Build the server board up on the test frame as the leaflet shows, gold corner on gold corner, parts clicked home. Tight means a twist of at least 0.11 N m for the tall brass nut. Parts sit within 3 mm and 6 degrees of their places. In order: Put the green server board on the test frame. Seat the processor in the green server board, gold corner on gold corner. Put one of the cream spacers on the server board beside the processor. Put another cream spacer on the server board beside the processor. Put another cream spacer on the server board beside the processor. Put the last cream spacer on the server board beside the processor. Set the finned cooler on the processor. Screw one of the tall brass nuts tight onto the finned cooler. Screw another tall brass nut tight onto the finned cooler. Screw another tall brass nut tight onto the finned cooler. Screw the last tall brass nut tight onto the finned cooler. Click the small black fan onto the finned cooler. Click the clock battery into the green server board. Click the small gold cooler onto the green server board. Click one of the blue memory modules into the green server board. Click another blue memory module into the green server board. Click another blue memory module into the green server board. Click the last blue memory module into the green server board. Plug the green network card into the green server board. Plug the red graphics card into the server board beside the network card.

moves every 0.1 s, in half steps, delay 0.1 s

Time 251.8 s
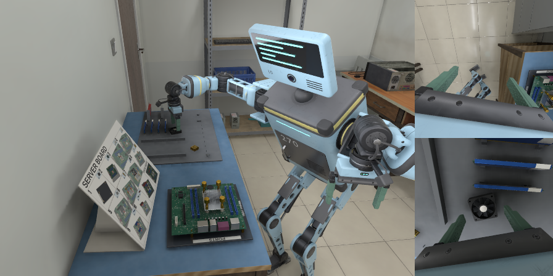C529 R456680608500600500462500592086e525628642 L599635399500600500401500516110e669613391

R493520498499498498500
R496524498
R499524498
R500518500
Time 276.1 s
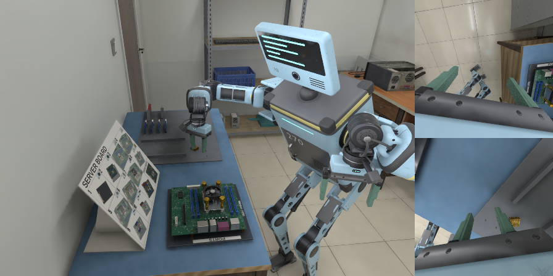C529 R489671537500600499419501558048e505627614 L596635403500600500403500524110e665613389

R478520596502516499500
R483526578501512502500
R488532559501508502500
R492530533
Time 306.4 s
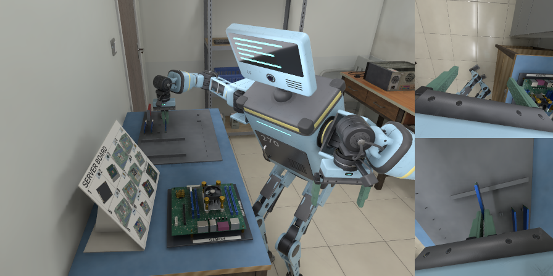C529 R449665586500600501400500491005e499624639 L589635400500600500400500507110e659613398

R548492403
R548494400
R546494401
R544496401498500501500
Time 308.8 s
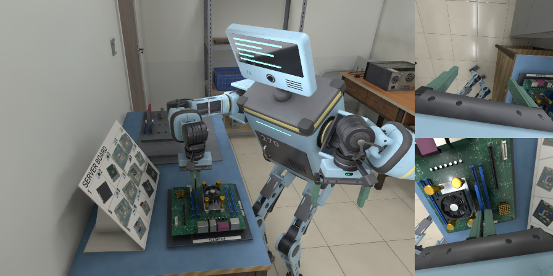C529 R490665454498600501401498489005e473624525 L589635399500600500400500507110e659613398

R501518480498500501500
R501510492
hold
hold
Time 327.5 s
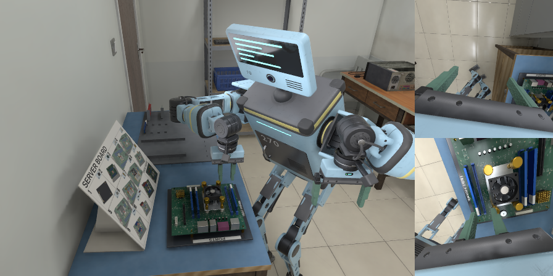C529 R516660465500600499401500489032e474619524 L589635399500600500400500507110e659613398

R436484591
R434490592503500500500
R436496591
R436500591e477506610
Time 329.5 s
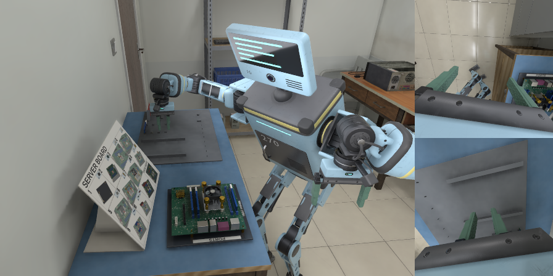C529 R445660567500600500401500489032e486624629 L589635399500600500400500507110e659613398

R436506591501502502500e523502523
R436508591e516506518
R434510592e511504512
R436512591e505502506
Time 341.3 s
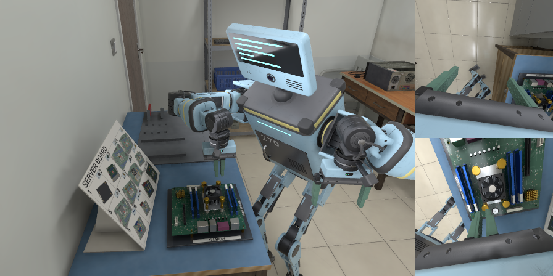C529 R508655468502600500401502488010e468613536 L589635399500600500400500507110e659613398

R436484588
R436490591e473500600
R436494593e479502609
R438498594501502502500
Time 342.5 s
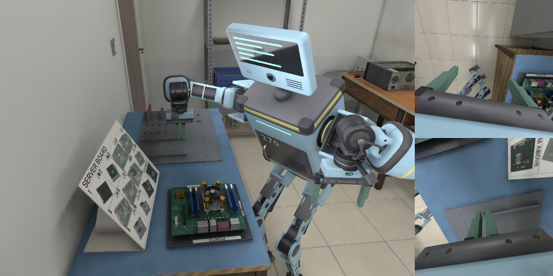C529 R469652530500600500401500489010e469620606 L589635400500600500400500507110e660613398

R449502600
R451502602501500502500
R455502603
R458502603500500503500
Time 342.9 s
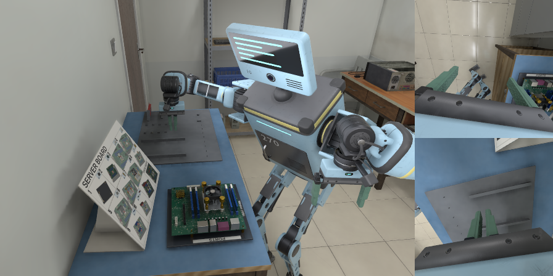C529 R460653550499600500401499489010e478623620 L589635399500600500400500507110e660613398

R458502603
R459502605e552512550
R460502604501502502500e548514543
R463502604e547512536
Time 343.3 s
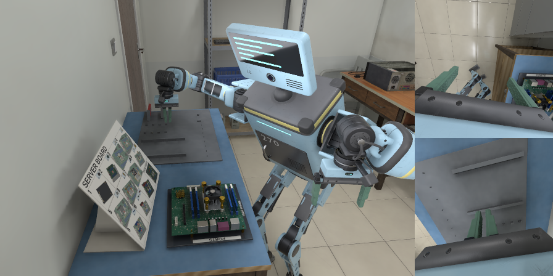C529 R450653575498600500401498490010e493626635 L590635400500600500400500507110e659613398

R465502605
R467504606501500502500e546492529
R469504607e544478526
R470504609e545472524
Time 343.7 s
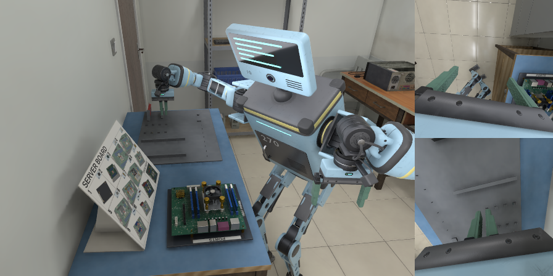C529 R443654598498600500401498490010e503624642 L589635400500600500400500507110e659613398

R470504609500500503500e536466517
R472504607
R474506607
R476510606
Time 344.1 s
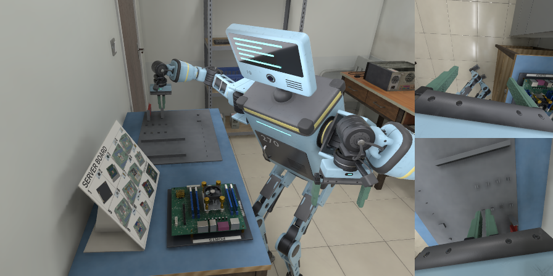C529 R437655622497600499401497490010e510619645 L590635400500600500400500507110e659613398

R477516608e504502502
R479522606e496506498
R480532602501500502500e495506497
R484540591e490506495
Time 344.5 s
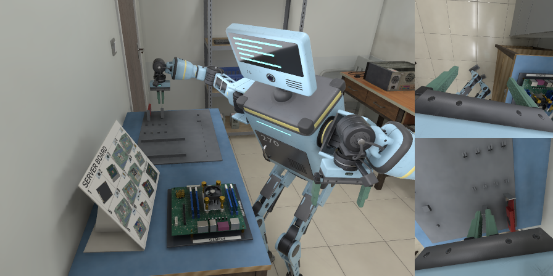C529 R433659646497600499401497490010e509620644 L589635400500600500400500507110e659613398

R488542569
R492542542501500502500
R496536520
R498526507
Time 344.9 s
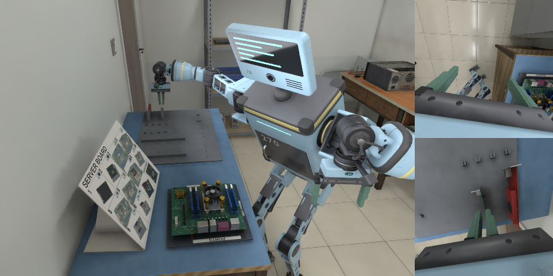C529 R431668659496600499401496490010e507621644 L589635400500600500400500507110e659613398

R498512501
hold
hold
R499512496500500500518
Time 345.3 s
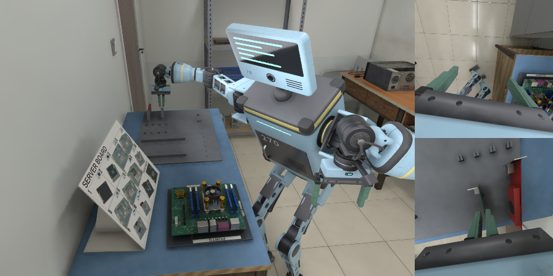C529 R430670660496600500401496490010e507621644 L589635399500600500400500507110e659613398

R496522493
R496526495
R499524498
R500516500
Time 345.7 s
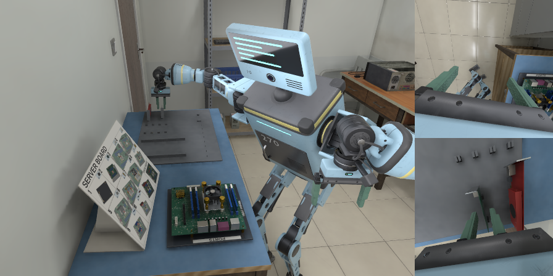C529 R430675659496600500401496490028e507622644 L589635399500600500400500507110e659613398

hold
hold
hold
R500498500500500500473
hold
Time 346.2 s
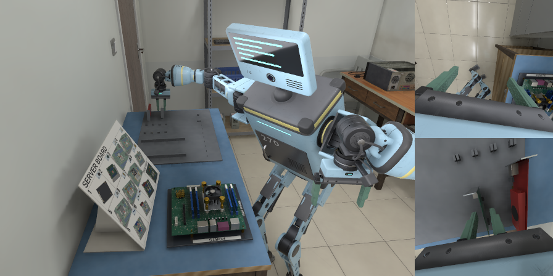C529 R430676659496600500401496490027e507622644 L589635399500600500400500507110e659613398

hold
hold
hold
hold
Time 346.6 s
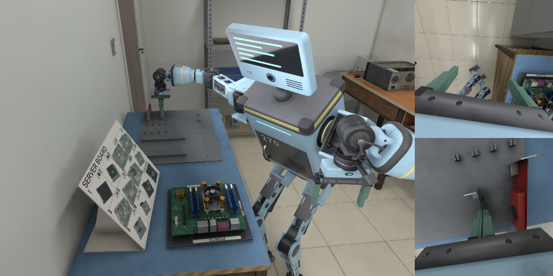C529 R430676659496600500401496490000e507622644 L589635399500600500400500507110e659613398

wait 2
R500498500
R500494500
R500488500
R500484500
R500480500
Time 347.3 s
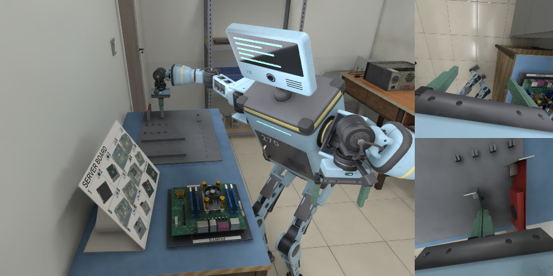C529 R430674659496600500401496490000e507621644 L589635399500600500400500507110e659613398

R499478498e499502498
R502476496e500504500
R501472489
R505466466
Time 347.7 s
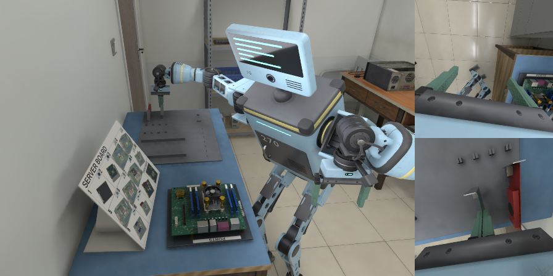C529 R430669658496600500401496490000e507621644 L589635400500600500400500507110e659613398

R510464441
R515468420500502500500
R518476402e514500507
R520484395e503504503
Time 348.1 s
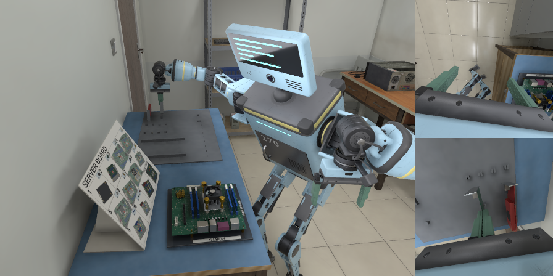C529 R432662644496600500401496491000e510620645 L589635399500600500400500507110e659613398

R518490394e500502500
R518494394499502498500e492504497
R520496395
R518500405
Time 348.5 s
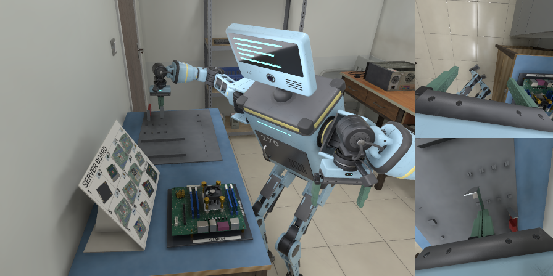C529 R436659621496600500400496492000e509620645 L589635399500600500400500507110e659613398

R517504416
R511508443
R505510466
hold
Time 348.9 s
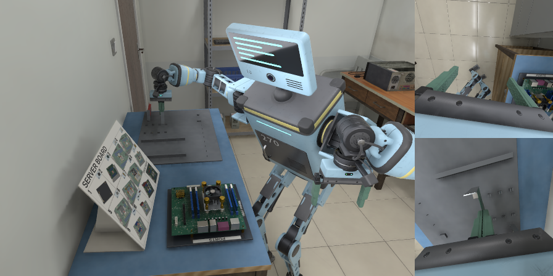C529 R439661606496600500400496492000e506620643 L589635399500600500400500507110e659613398

R500502497
R500500500
hold
B500500501
B503502510
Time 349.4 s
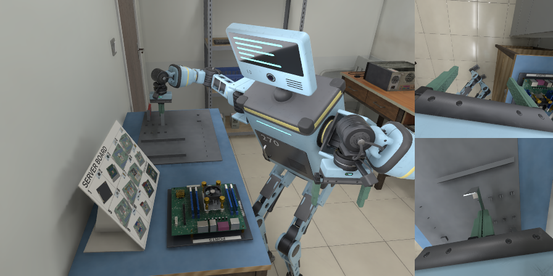C529 R439661604496600500400496492000e506620643 L589635399500600500400500507110e659613398

B508504524
B510506532
B509505527
hold
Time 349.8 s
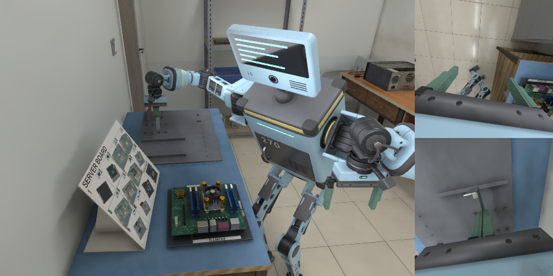C529 R433661587496600500401496484000e496620631 L599635395500600500400500499110e669613399

hold
hold
hold
hold
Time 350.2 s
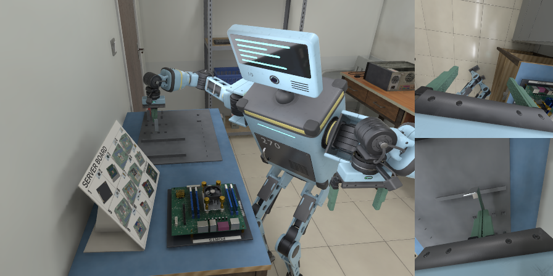C529 R433661588496600500401496484000e496620631 L599635395500600500400500499110e669613399

hold
hold
R503492492
R507484478
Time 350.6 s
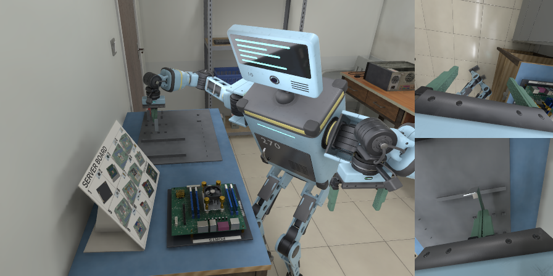C529 R433661588496600500401496484000e496620631 L599635395500600500400500499110e669613399

R513482451
R518484426
R525486407
R528488396
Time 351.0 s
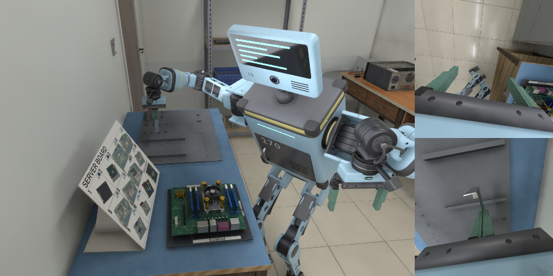C529 R437657572496600500401496484000e489621627 L599635395500600500400500499110e669613399

R530492391499502498500
R528494393
R530496391
R530496391502500499500
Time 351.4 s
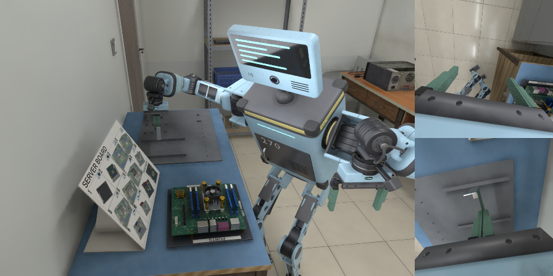C529 R443655549496600500401496485000e476624615 L599635395500600500400500499110e669613399

R528498393
R530498391499502498500e445512413
R530498391e452504409
R530498391e457504402
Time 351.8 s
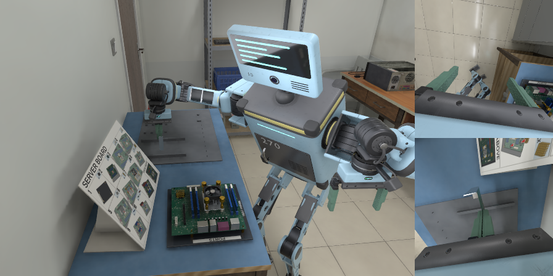C529 R449655525497600500401497486000e464627595 L599635395500600500400500499110e669612399

R530500394e464504401
R530500394499502498500e472488405
R528500393e479472406
R528500393e486464406
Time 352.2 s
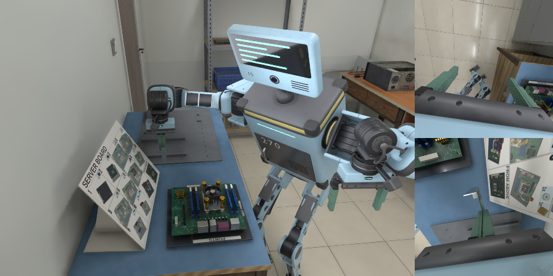C529 R455655501498600500401498487000e458624574 L599635395500600500400500499110e669612399

R530500394500500500500e493472400
R528500393500502500500e498482398
R528504396e505492397
R528502393499500498500e514490397
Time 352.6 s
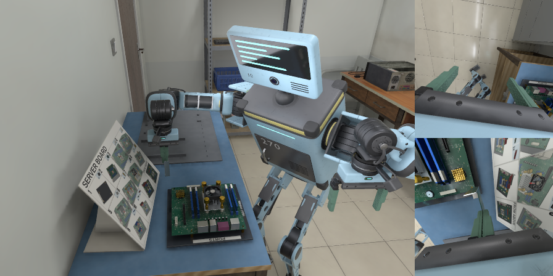C529 R461655478499600501401499488000e457620551 L599635395501600500400501499110e668613399

R528504393499500498500
R530510394
R530514394
R528510393498502501500
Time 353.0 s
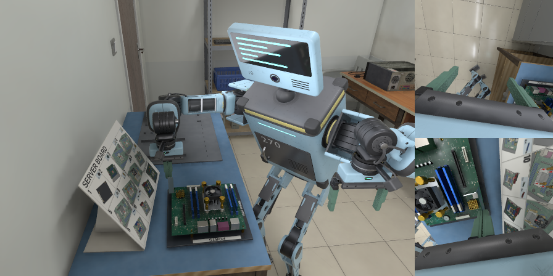C529 R467657454500600501401500488000e463619528 L599635395500600500400500499110e669612400

R528514396
R526518403
R520522419
R515524439
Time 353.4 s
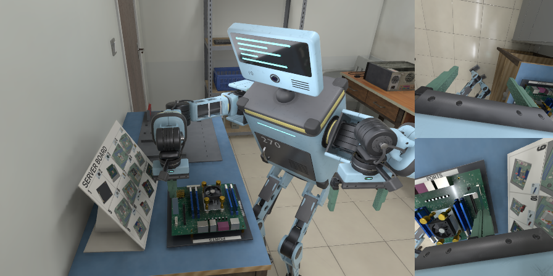C529 R473660433500600501401500489000e475619508 L599635395500600500400500499110e669612400

R508524464
R503522482
R499514493499500498500
hold
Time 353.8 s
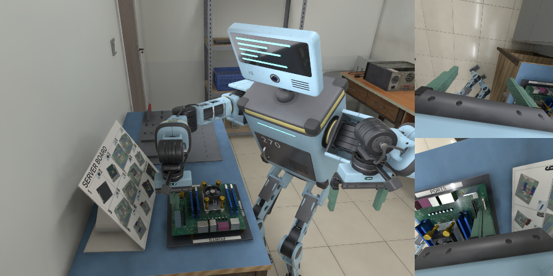C529 R474665428500600500401500489000e479620503 L599635395500600500400500499110e669612400

R500500500
hold
hold
R500502500
R502504499498500501500
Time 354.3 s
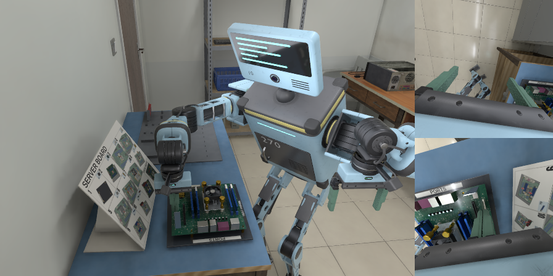C529 R474665428500600500401500489000e479621504 L599635395500600500400500499110e669612400

R502508499
R500510500
R498510501
R498510501
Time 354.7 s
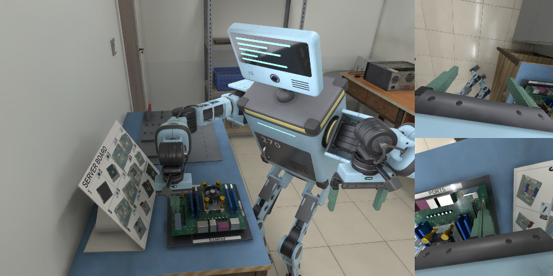C529 R474667428499600500401499489000e479622504 L599635395500600500400500499110e669612400

R500510500
R500512500
R500512500
R500516500
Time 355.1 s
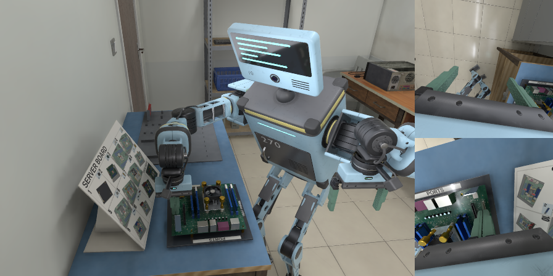C529 R474668428499600499401499489000e479622504 L599635395500600500400500499110e669612400

R500520500
R500500500
hold
hold
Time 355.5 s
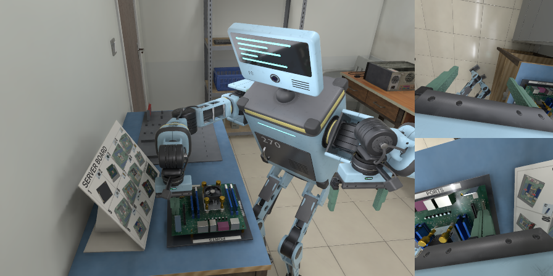C529 R474668428500600500401500489000e479622504 L599635395500600500400500499110e669612400

hold
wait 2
R500500500500500500540
hold
hold
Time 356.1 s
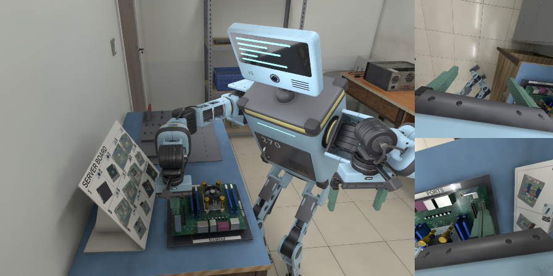C529 R474668428500600500401500489013e479622504 L599635395500600500400500499110e669612400

hold
hold
hold
R500498500
R500486500
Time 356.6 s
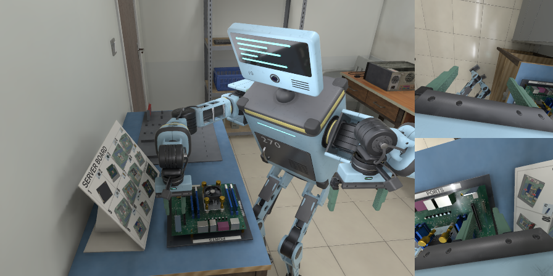C529 R474668428499600500401499489040e479622504 L599635395500600500400500499110e669612400

R500474506
R493464525
R484462549
R476466576
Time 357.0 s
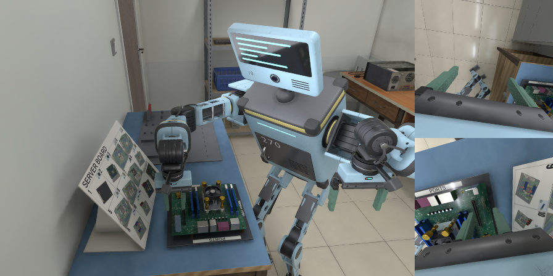C529 R473662431499600499401499489040e475619509 L599635395500600500400500499110e669612400

R471476597
R469482607
R469486607
R470490606
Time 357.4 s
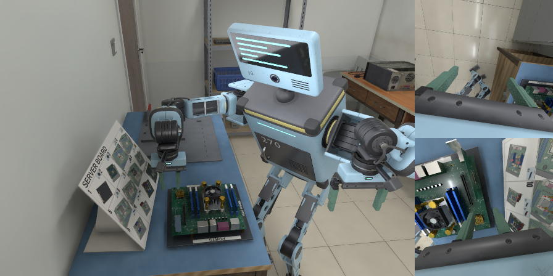C529 R467657452499600499401499489040e463619530 L599635395500600500400500499110e669612400

R467494608
R467496608
R469496607502502499500
R467498608
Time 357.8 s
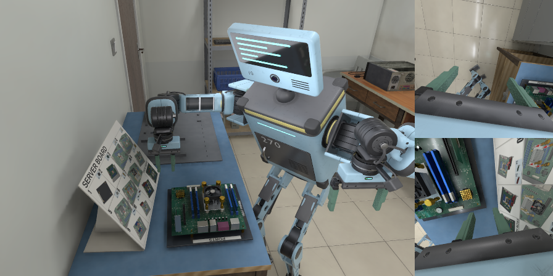C529 R461656476499600499401499489040e457621553 L599635395500600500400500499110e669612400

R469498607
R467498608
R467498608
R467500608
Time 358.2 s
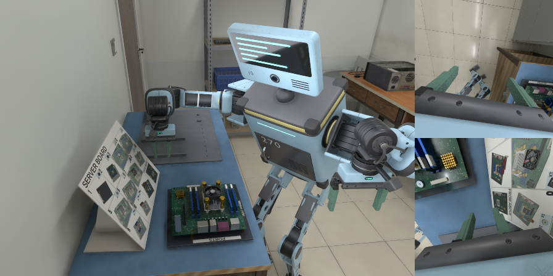C529 R454655500499600499401499490040e458622576 L599635395500600500400500499110e669612400

R469500607e526496600
R469500607
R469500607
R467502608
